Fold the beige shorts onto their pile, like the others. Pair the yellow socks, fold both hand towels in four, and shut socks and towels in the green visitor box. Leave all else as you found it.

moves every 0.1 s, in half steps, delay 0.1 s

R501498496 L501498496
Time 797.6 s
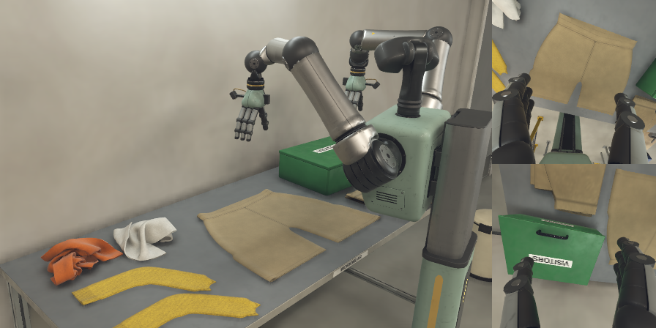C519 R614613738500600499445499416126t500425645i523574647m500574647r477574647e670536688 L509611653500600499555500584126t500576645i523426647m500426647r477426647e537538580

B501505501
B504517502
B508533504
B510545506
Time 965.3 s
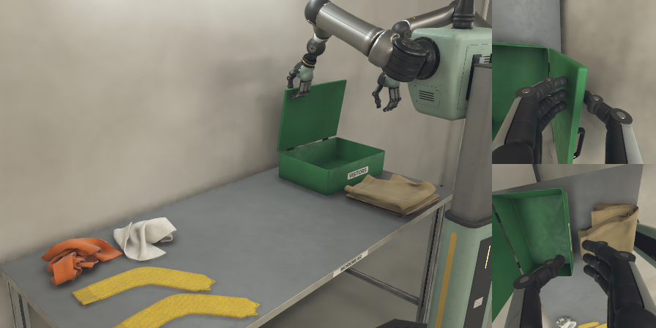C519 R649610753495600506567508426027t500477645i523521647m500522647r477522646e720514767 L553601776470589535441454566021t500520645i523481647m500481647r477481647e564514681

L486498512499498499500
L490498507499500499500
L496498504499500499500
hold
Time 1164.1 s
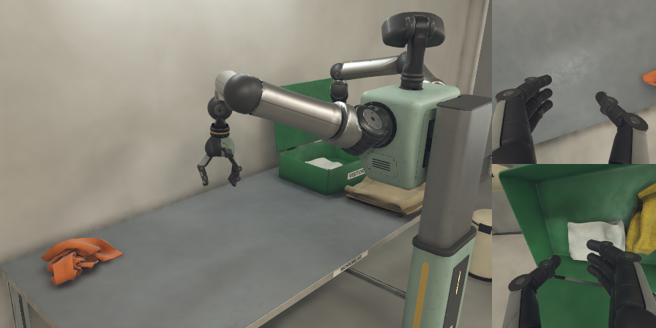C519 R610648782513596526427527437042t500469645i523529646m500529647r477529647e665560732 L481640609500600499403500475069t500544645i523458646m500458647r477458647e499556541

R492474456494494503500t500498500i500502500m500502500r500502500e504478493
R486478454496492502500e500484494
R479478450494488500500t500498500i500502500m500502500r500502500e494474492
R476478444493486502500e490470490
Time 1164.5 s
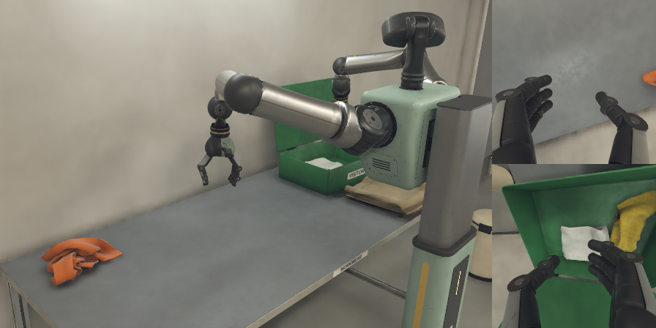C519 R608643772510597524430524433045t500468645i523530646m500531647r477531647e667555730 L481640610500600499403499475069t500544645i523458646m500458647r477458647e499556541

R473478439493486502500t500498500i500502500m500502500r500502500e488478492
R467480433493486502500e487482493
R464480433490484502500t500498500i500502500e478472488
R463480432490484502500m500501500r500501500e477468487
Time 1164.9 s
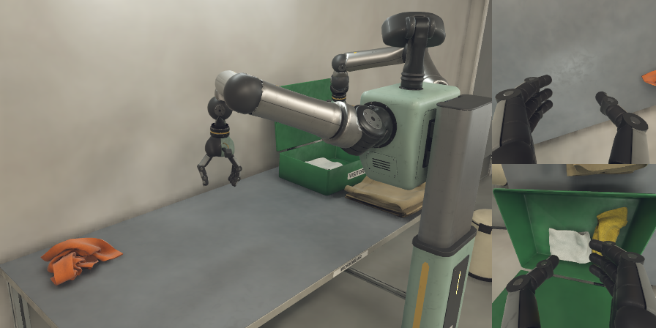C519 R601639759507598520438520424048t500466645i523532646m500532647r477532647e665549728 L481640609500600499403500475069t500544645i523458646m500458647r477458647e499556541

R462482429492484503500t500498500m500502500r500502500e476478491
R460482426492484503500i500501500e473484494
R458484428490484502500t500498500i500502500e469486492
R458486431490484502500
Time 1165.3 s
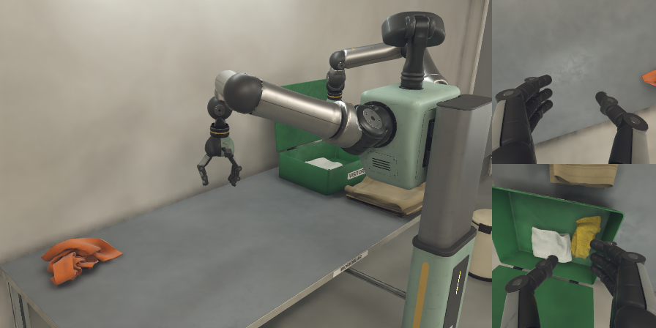C519 R593635744504599514447514416051t500465645i523533646m500534647r477534647e660544726 L481640609500600499403500475069t500544645i523458646m500458647r477458647e499556541

R458486433493484502500t500498500m500501500r500501500
R460486435493484502500m500502500r500502500
R464488439490484502500t500498500i500501500
R467488444490484502500i500502500
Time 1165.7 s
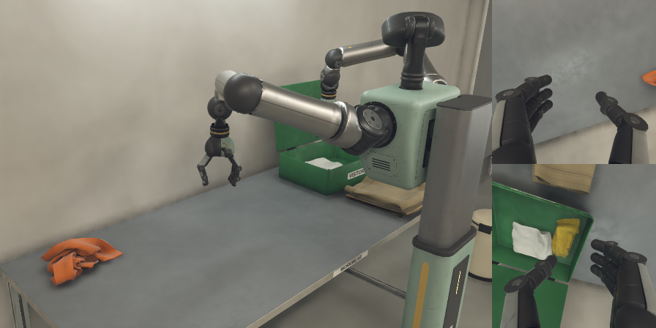C519 R583632729502600509457509410054t500464645i523535646m500535647r477535647e654542724 L481640609500600499403500475069t500544645i523458646m500458647r477458647e499556541

R469490449493486502500m500502500r500502500
R473492456493488502500t500498500e474492492
R478492462493488502500i500502500e480492492
R482492469494488503500m500501500r500501500
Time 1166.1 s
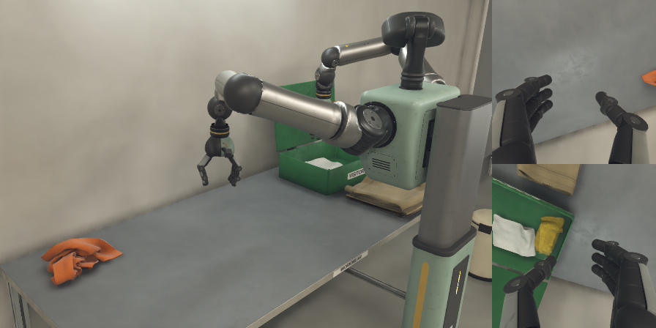C519 R577631719501600504467504406057t500462645i523536646m500536647r477536647e648541723 L481640609500600499403500475069t500544645i523458646m500458647r477458647e499556541

R488496478494490503500t500498500m500501500r500501500
R495498487496492502500
R500498494t500499500m500501500r500501500
hold
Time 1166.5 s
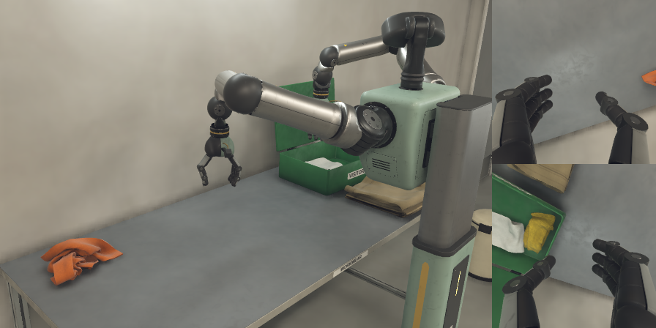C519 R574630714499600501473500404059t500461645i523537646m500537647r477537647e647541722 L481640609500600499403500475069t500544645i523458646m500458647r477458647e499556541

hold
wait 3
R504500501
hold
hold
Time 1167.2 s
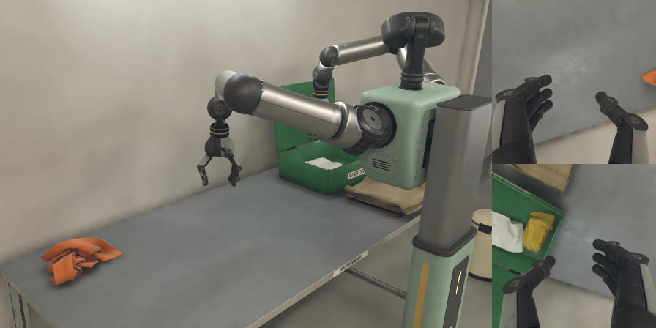C519 R574630715499600500473500404059t500461645i523537646m500537647r477537647e647541722 L481640609500600499403500475069t500544645i523458646m500458647r477458647e499556541

hold
B500502500
B500507500
R501498499 B500516500
B500525500
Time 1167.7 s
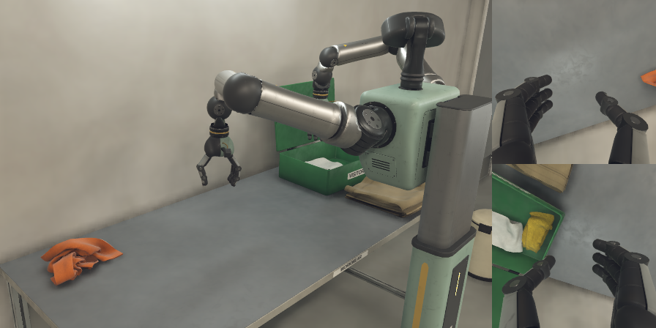C519 R573630713499600500473500404059t500461645i523537646m500537647r477537647e645541720 L479639608499600499403499475069t500544645i523458646m500458647r477458647e497556538

B500533499
B500539499
B500546500
B500552500
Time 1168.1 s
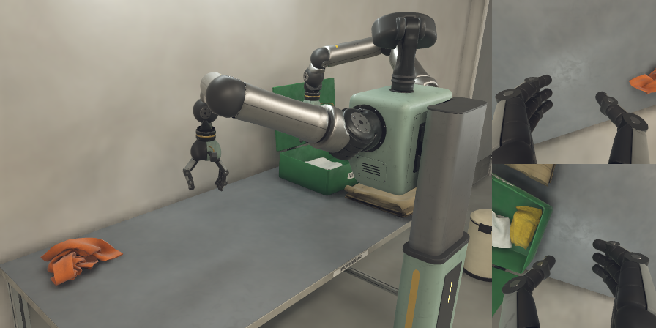C519 R560630701499600500473500404059t500461645i523537646m500537647r477537647e634541709 L467640596500600499403499475069t500544645i523458646m500458647r477458647e485556527

B500558499
B500562499
B500564499
B500567499
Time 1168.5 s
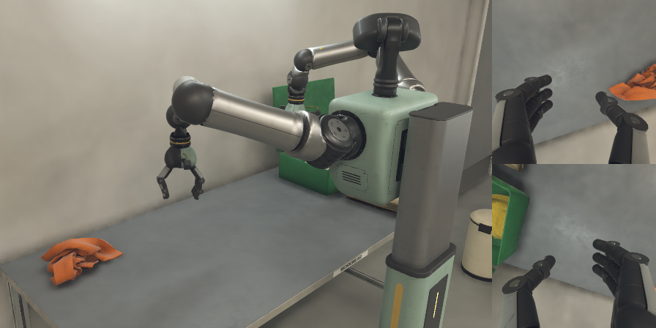C519 R542630683499600500473500404059t500461645i523537646m500537647r477537647e615541690 L449640578500600499403499475069t500544645i523458646m500458647r477458647e466556509

B500568499
B499568500
B499567499
B500564499
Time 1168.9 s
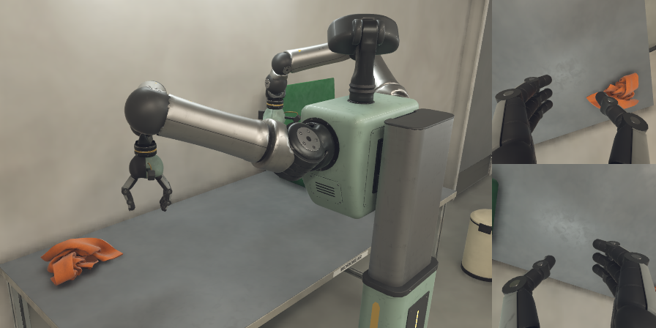C519 R521630662499600501473500404059t500461645i523537646m500537647r477537647e595541669 L427640557500600499403500475069t500544645i523458646m500458647r477458647e445556488

B500561499
B500558499
B500552499
B500547500
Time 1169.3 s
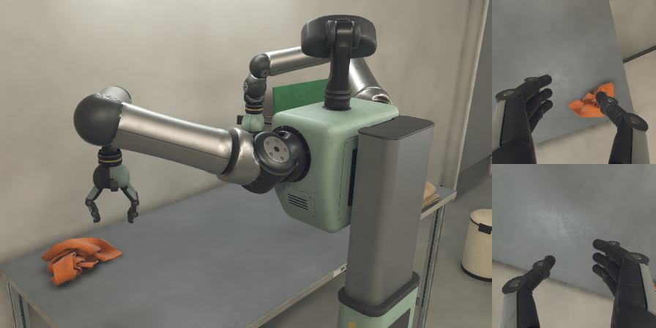C519 R504630644499600501472500404059t500461645i523537646m500537647r477537647e577541652 L410640540500600499403500476069t500544645i523458646m500458647r477458647e427556471

B500539500
B500532500
B500525499
B500517499
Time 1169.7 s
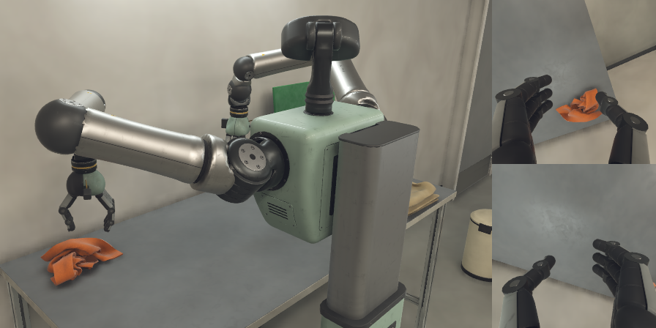C519 R494630634499600501472500404059t500461645i523537646m500537647r477537647e567541641 L399640530500600499403500476069t500544645i523458646m500458647r477458647e417556461

B500507500
hold
hold
hold
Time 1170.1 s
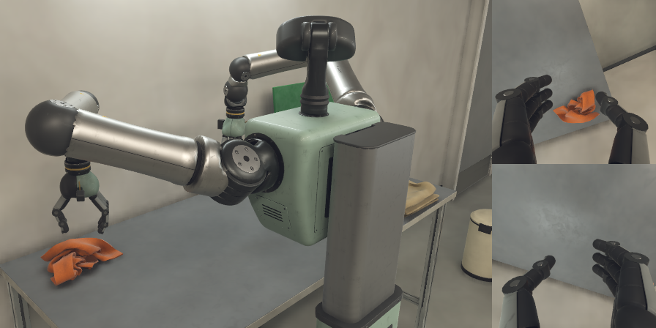C519 R493630633499600500472500404059t500461645i523537646m500537647r477537647e566541640 L398640529500600499403499476069t500544645i523458646m500458647r477458647e416556460

hold
hold
hold
hold
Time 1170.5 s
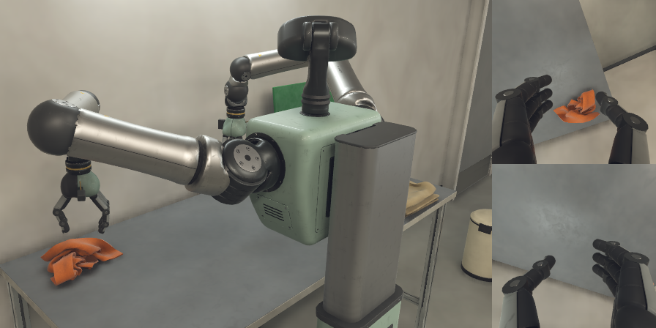C519 R492630633499600501472500404059t500461645i523537646m500537647r477537647e566541640 L398640529500600499403500476069t500544645i523458646m500458647r477458647e416556460

hold
L504500507500502500500
L505502513500506500500
L505508521500508500500
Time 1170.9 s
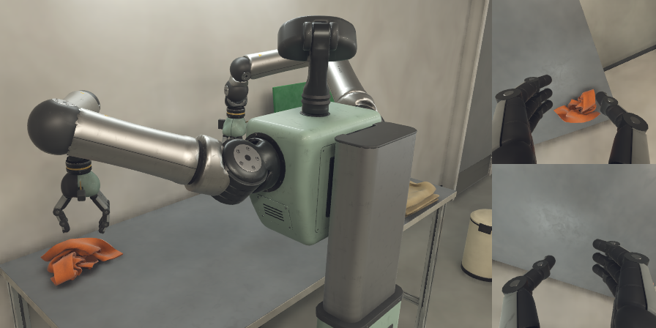C519 R492630633499600501472500404059t500461645i523537646m500537647r477537647e566541640 L398640530500600499403500478069t500544645i523458646m500458647r477458647e415556461

L507512531500508500500
L508514541500508500500
L509518549500508500500t500499500i500501500
L509520555501510501500r500501500
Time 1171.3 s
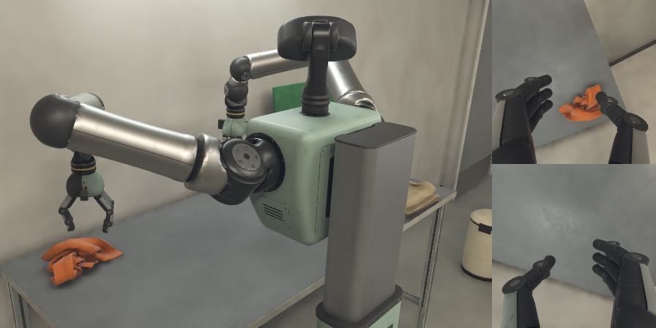C519 R492630633499600501472500404059t500461645i523537646m500537647r477537647e566541640 L399644538500600499401500483069t500544645i523458646m500458647r477458647e414555470

L510522562501512501500
L511524565503510500500
L512526566501510499500
L512526566500512500500m500501500e501500575
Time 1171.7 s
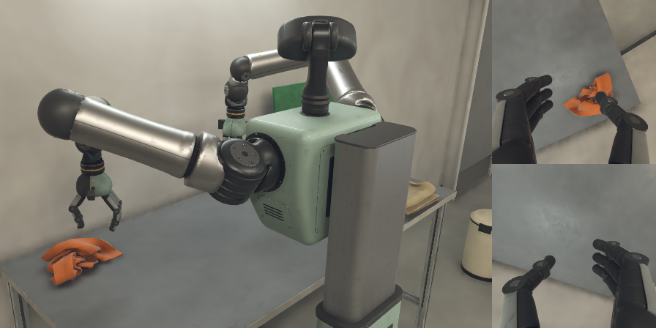C519 R492630633499600501472500404059t500461645i523537646m500537647r477537647e566541640 L401649552500600499400500491068t500544645i523458646m500458647r477458647e412555483

L511526568501512501500
L511524565501510501500
L510522562503510500500t500499500i500501500m500501500r500501500
L509520555501510499500
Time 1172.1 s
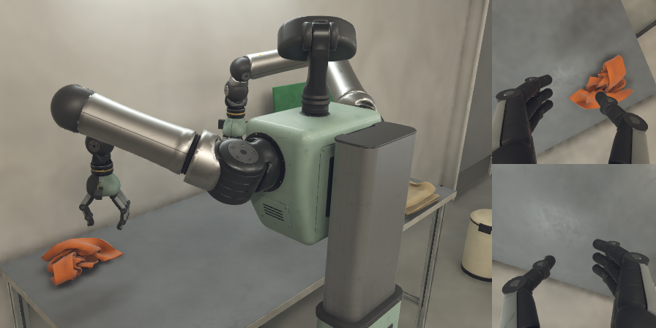C519 R493630633499600501472500404059t500461645i523537646m500537647r477537647e566541640 L402655567500600500400500500068t500544645i523458646m500458647r477458647e413556498

L509520549500510500500
L507516542501510501500
L507512534501508501500
L505508524501506501500t500499500i500501500m500501500
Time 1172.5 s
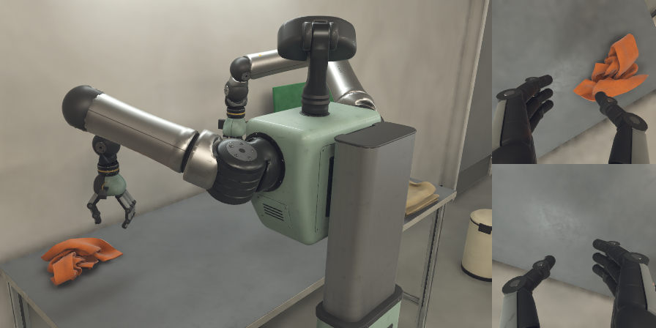C519 R493630633499600500472500404059t500461645i523537646m500537647r477537647e566541640 L403659576500600500400500507067t500543645i523459646m500459647r477459647e415559508

L503506514500506500500
L503502506
hold
hold
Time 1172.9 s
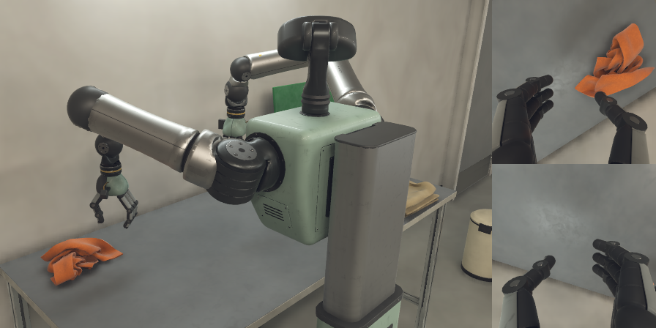C519 R493630633499600500472500404059t500461645i523537646m500537647r477537647e566541640 L404660579500600499400500509066t500543645i523459646m500459647r477459647e415559511

hold
hold
L500498497
hold
L500498497
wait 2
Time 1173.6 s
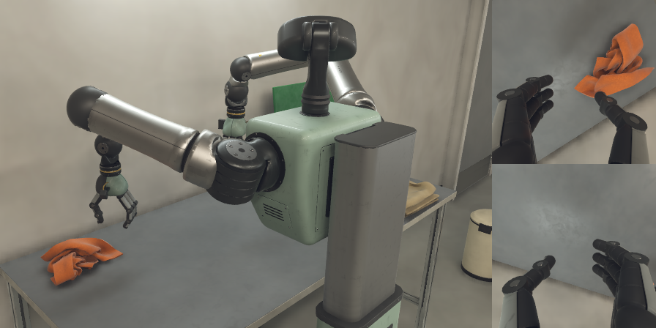C519 R493630633499600500472500404059t500461645i523537646m500537647r477537647e566541640 L403660578500600500400500509066t500543645i523459647m500459647r477459647e415559511

L501502501501492501500t500499500i500501500m500501500r500501500
L497506506501484501500t500496500i500502500m500502500r500502500
L495514511500478500500t500499500i500501500m500501500r500501500
L495522517500474500500t500497500i500501500m500501500r500501500
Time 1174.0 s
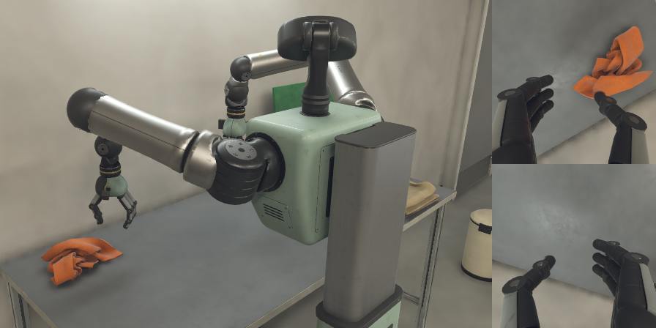C519 R493630633499600501472500404059t500461645i523537646m500537647r477537647e566541640 L402662580500600500400500499063t500541645i523460647m500460647r477460647e415561512

L492528523500472500500t500494500i500504500m500504500r500504500
L489532526501470501500t500499500i500501500m500501500r500500499
L488536527501466501500t500496500i500502500m500502500r500502500
L490538529501466501500t500501500r500501500e514532546
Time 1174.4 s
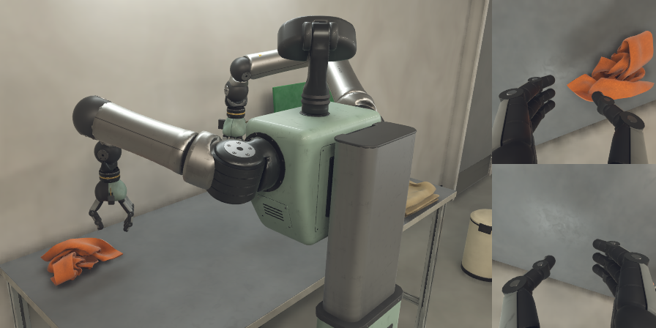C519 R493630633499600500472500404059t500461645i523537646m500537647r477537647e566541640 L400669586499600500403499476058t500538645i523462647m500462647r477461646e416568519

L490540529501466501500
L488540527500468503500t500501500i500501500m500501500r500502500
L488540524499470501500r500501500
L491536522500472500500t500499500i500501500m500502500r500501500
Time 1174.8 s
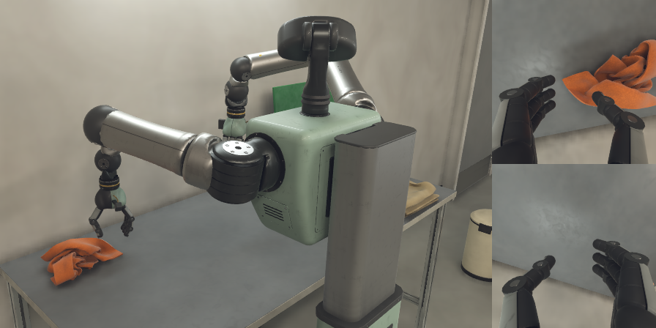C519 R493630633499600501472500404059t500461645i523537646m500537647r477537647e566541640 L397678592499600499411498454058t500538645i523463647m500463647r477463647e419576528

L493532516501474501500i500501500r500501500
L495528511501480501500m500501500
L497524509501488501500
L499522504501494501500
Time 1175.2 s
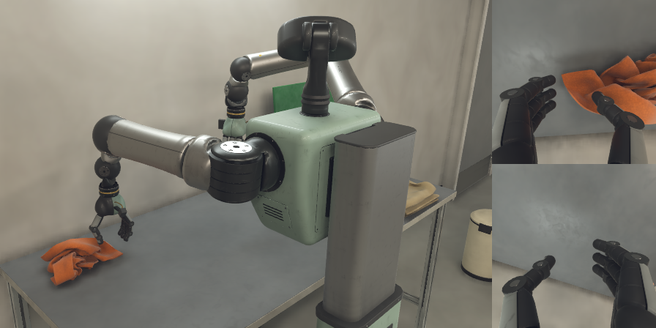C519 R493630633499600500472500404059t500461645i523537646m500537647r477537647e566541640 L395684595498600499420498441056t500538645i523463647m500464647r477464647e422582532

L500522503
L497522503500498500500
L499522501500498500500
L499520501500498500500
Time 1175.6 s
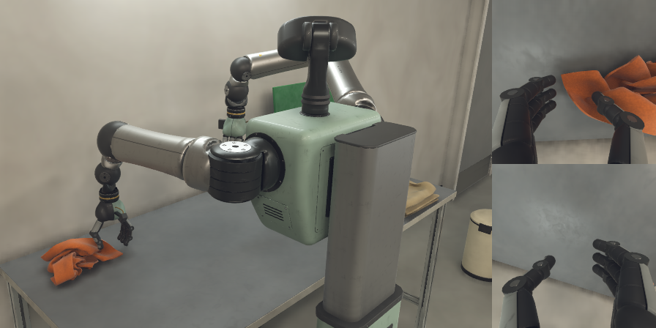C519 R493630633499600500472500404059t500461645i523537646m500537647r477537647e566541640 L395690597498600499421498439056t500538645i523463647m500464647r477464647e423586535

L500516500
L500514500500498500500
L499508499
L501506499
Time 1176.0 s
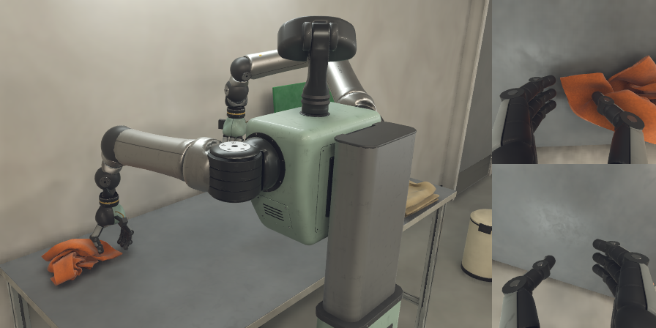C519 R493630633499600500472500404059t500461645i523537646m500537647r477537647e566541640 L394693597499600499422498438056t500538645i523463647m500464647r477464647e425589536

hold
hold
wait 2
L500498497501496501500
L500500497501492501500
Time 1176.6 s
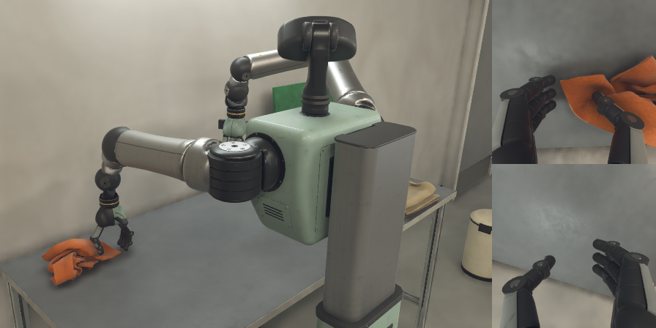C519 R493630633499600500472500404059t500461645i523537646m500537647r477537647e566541640 L394693597498600499422498438056t500538645i523463647m500464647r477464647e424589536

L500500497500490500500
L499502499500490500500
L497502500500488500500
L497502500500488500500
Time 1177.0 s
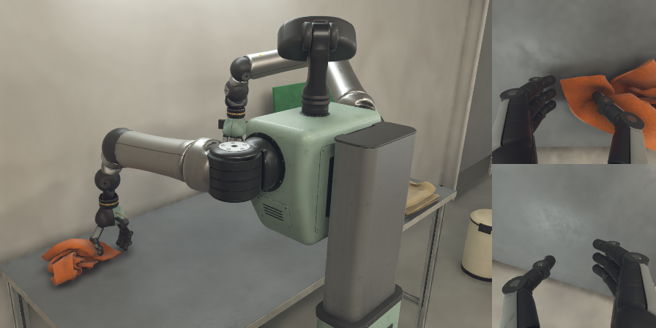C519 R493630633499600500472500404059t500461645i523537646m500537647r477537647e566541640 L393694597498600499427498432056t500538645i523463647m500464647r477464647e425591537

L499500499501490499500
L500500497501492499500
hold
hold
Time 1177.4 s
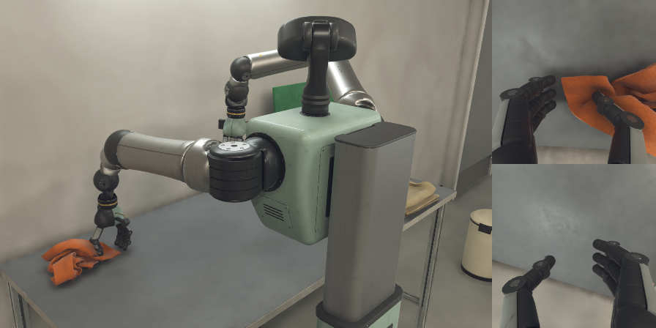C519 R493630633499600500472500404059t500461645i523537646m500537647r477537647e566541640 L393694598499600499431499427056t500537645i523463647m500464647r477464647e426592538

L501498496
hold
hold
L500498494t500501500
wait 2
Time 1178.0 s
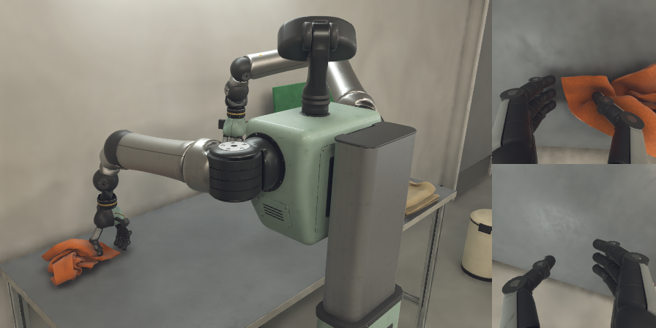C519 R493630633499600500472500404059t500461645i523537646m500537647r477537647e566541640 L392694598499600499431499427056t500538645i523463647m500464647r477464647e425591537

hold
L503500497
L503502497
L503504497
L503504497
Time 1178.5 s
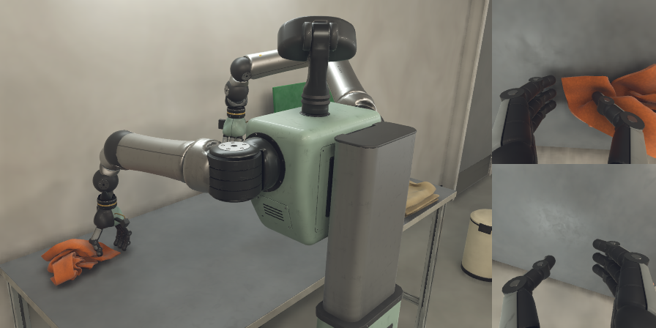C519 R493630633499600500472500404059t500461645i523537646m500537647r477537647e566541640 L392695598499600499431499427056t500538645i523463647m500464647r477464647e426592537

L501504496
L501504496
hold
L503504497500500500500
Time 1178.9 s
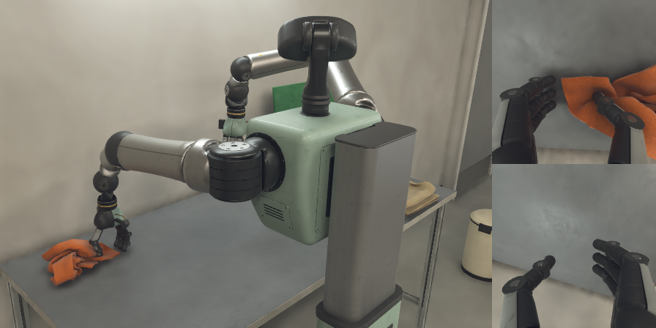C519 R493630633499600500472500404059t500461645i523537646m500537647r477537647e566541640 L392695598498600499431498427056t500538645i523463647m500464647r477464647e426592538

hold
hold
L501504496
hold
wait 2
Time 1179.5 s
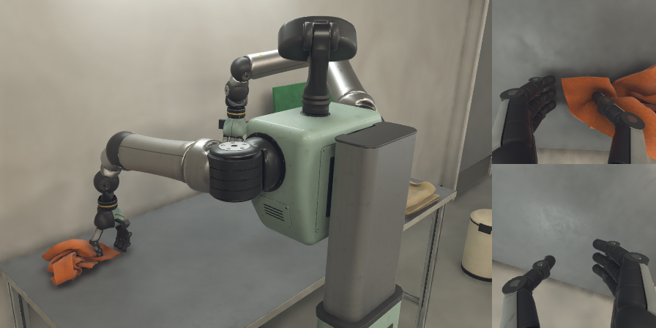C519 R493630633499600500472500404059t500461645i523537646m500537647r477537647e566541640 L392696598498600499431498427056t500538645i523464647m500464647r477464647e426593538

Lt500498500i500502500m500503500r500503500
Lt500497500m500502500r500502500
L500504494t500492499i500504499m500504499r500504499
L498502493t500486498i500507499m500507499r500507499
L498502493t500486498i500507499m500507499
Lt500483496i500509499m500510499r500509499
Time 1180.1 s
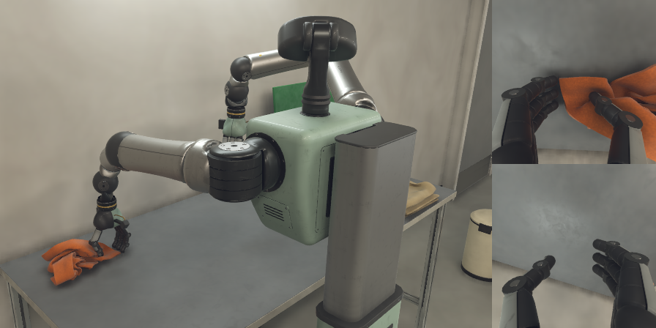C519 R493630633499600500472500404059t500461645i523537646m500537647r477537647e566541640 L392696597498600499432498427041t500528643i523469646m500470646r477470646e426593538

L501502496t500484496i500510499m500510499r500510499
L501502496t500487497i500510499m500510499r500510499
L500500494t500490498i500509499m500509499r500509499
L500500494t500493499i500507499m500507499r500507499
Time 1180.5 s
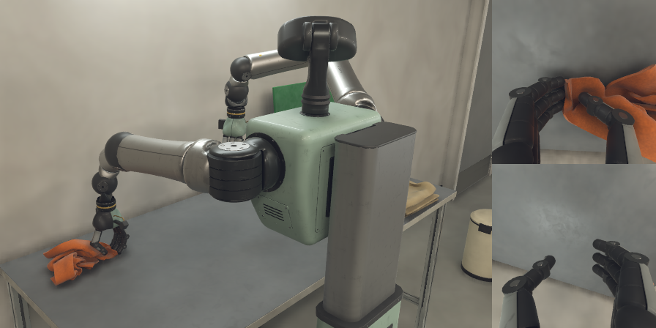C519 R493630633499600500472500404059t500461645i523537646m500537647r477537647e566541640 L392696597498600499431498427016t500514640i523480645m500481645r477480645e426593537

L500502494i500506500m500505500
L500502494t500498501m500504500r500503500
L498502493t500498500i500503500m500504500r500503500
Lt500498501i500503500r500503500
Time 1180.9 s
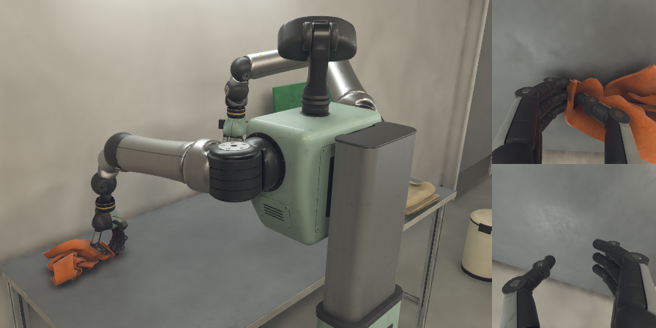C519 R493630633499600500472500404059t500461645i523537646m500537647r477537647e566541640 L391696596499600499431498427008t500510640i523485645m500484645r477485645e425593537

L498502493t500495499i500504499m500505499r500505499
L498504493t500493498i500505499m500506499r500505499
L498504493t500492497i500505499m500507498r500505499
L498502493m500508498r500504499
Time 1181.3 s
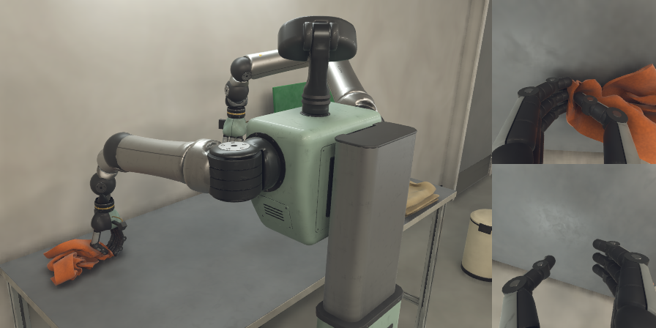C519 R493630633499600500472500404059t500461645i523537646m500537647r477537647e566541640 L391696596499600499431499427004t500507640i523489644m500485645r477489644e425593536

Lt500493498i500504500r500504500
L498504493
L498504493m500509498
L498504493t500493497i500503499m500510498r500503499
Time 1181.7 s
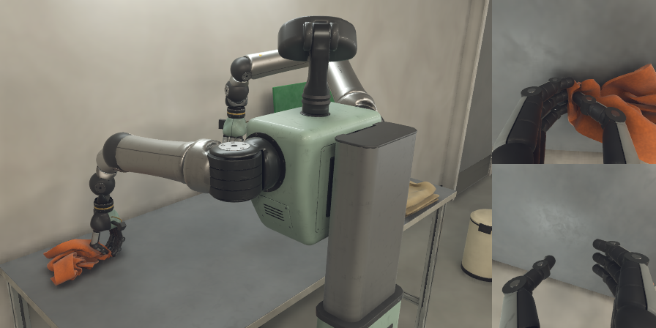C519 R493630633499600500472500404059t500461645i523537646m500537647r477537647e566541640 L390696595499600499431499427004t500506641i523491644m500485645r477492644e425593536

L498504493t500492497i500504499m500511498r500503499
L498504493r500503499
L498504493r500503499
Lt500491496i500503499m500512497
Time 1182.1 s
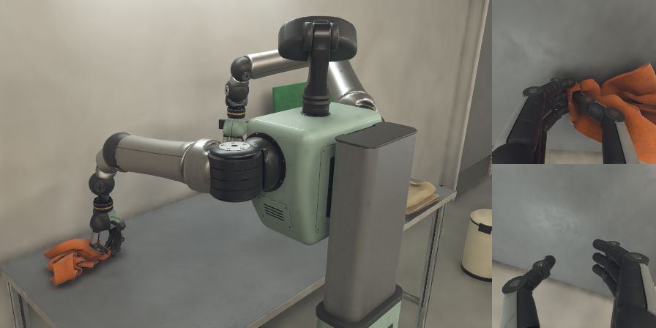C519 R493630633499600500472500404059t500461645i523537646m500537647r477537647e566541640 L390696595499600499431499427003t500506641i523494644m500485646r477494644e425593536

Lr500503499
L500504494
Lm500513497
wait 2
R500498497500498506500 L501500493i500503499m500513496
R497500497500494511500 L501494493501498501500t500490495
R499502499500492514500 L503482494r500503500
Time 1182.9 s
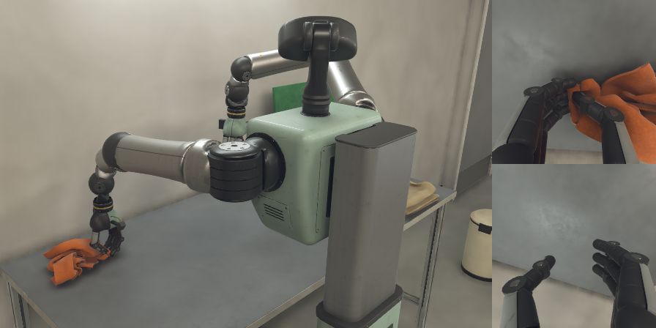C519 R492630633497600500473499404059t500461645i523537646m500537647r477537647e569542641 L390696595499600499431499427002t500506642i523495644m500486647r477495643e424592535

R497502500502490516500 L505468494501498501500
R496502499501490517500 L508458497501496501500
R493504499501490520500t500501500r500499500 L508450497501496501500i500501500m500513496r500503499
R490506502501490520500m500499500 L510444495501498501500t500490495
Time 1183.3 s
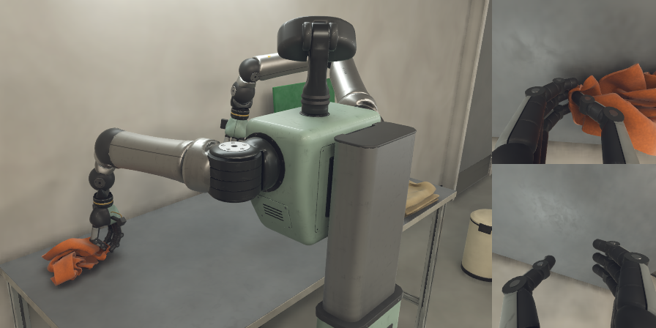C519 R491631634485599500481497402059t500461645i523537646m500537647r477537647e576545643 L391689594498600501433499426001t500505642i523497643m500486647r477496644e421586531

R492506503501488520500 L510438495501496501500i500501500
R489508503501488523500 L510434495501496501500
R487508502499486524500 L510430495501496501500t500489495i500501500
R487508502501486525500i500499500 L513428495501498501500m500513495
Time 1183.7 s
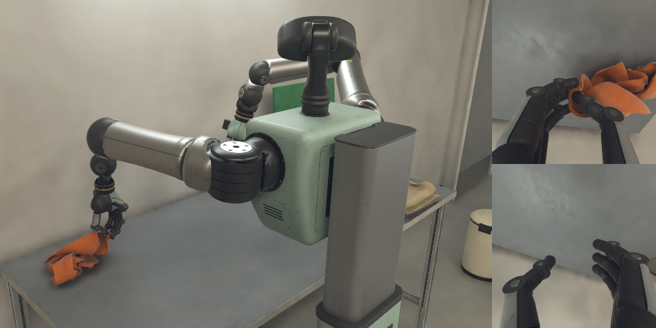C519 R488633634469595498490495401058t500461645i523537646m500537647r477537647e584551646 L393676594496600502435499424001t500505642i523498643m500486647r477496644e418578526

R489510500501488525500 L513426495503498500500r500503499e498458487
R489510500502488524500 L513428495503496500500i500501500m500514495e501454487
R487510502502486524500 L511428497503496503500e505450491
R487512502501486525500t500501500 L511428497503496503500t500489494e510446495
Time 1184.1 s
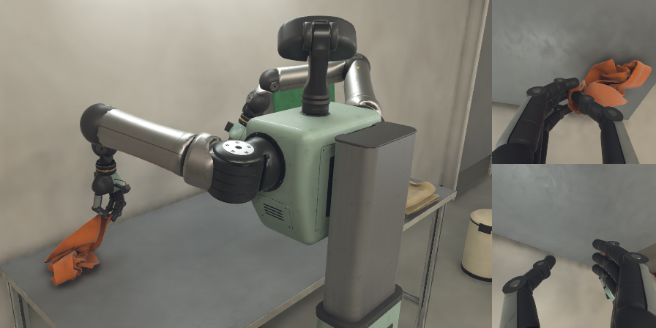C519 R485635635453588495501495400058t500461645i523537646m500537647r477537647e593559648 L395660594495600504437500422001t500505642i523498643m500486647r477497644e418568522

R487512502501486525500 L513430498r500503499e513448495
R489510500501486525500 L511434497501496501500i500501500
R489512498499486524500t500501500i500499500m500499500r500499500 L511438497501496501500e511464497
R490512496499486524500t500503500i500498500m500498500r500498500 L511442497504496501500m500515495e510464493
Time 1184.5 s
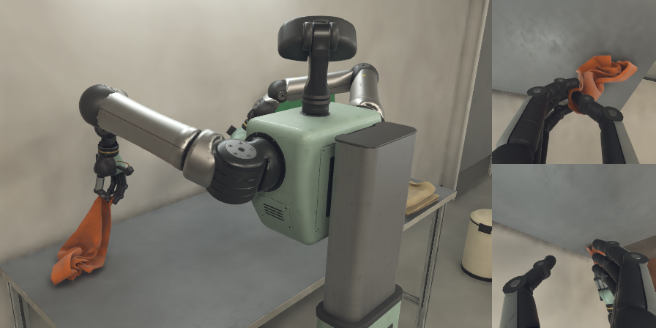C519 R481637635439578489513496401058t500462645i523537646m500537647r477537647e600567649 L397646594493600505439500421001t500505642i523499643m500486647r477497644e419557519

R490510496502486524500t500501500i500499500m500499500r500499500 L513442501504496501500e514460494
R493508496501488523500 L513442501504494501500e517458494
R494508495499490521500t500501500 L516440501506494503500e515462495
R495510490501498520500t500501500 L516436501504494504500t500488494
